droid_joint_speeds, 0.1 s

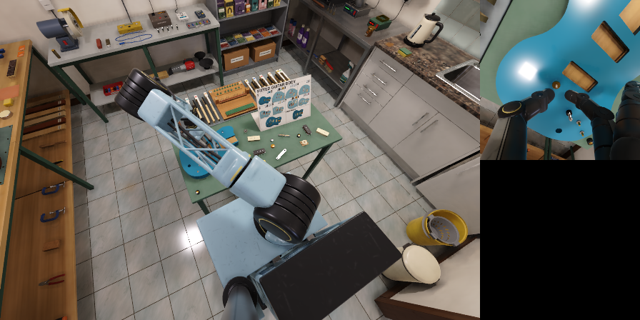R joints -28 73 -31 90 53 37 116, 736 69 91, -6 -3 -100, -83 -55 7, 18, tips 0 -22 176, 30 119 162, 0 19 178, -30 120 161. Torso joints 824. Camera -2 172 1118, 43 -23 -87, -48 -88 0

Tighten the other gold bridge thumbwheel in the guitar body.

[0.17, -0.15, 0.34, 0.12, -0.48, -0.37, -1.45, 0.88, 0.000, 0.000, 0.000, 0.000, 0.013, -0.016, 0.000, 0.000, 0.000, 0.000, 0.000, 0.000, 0.000]
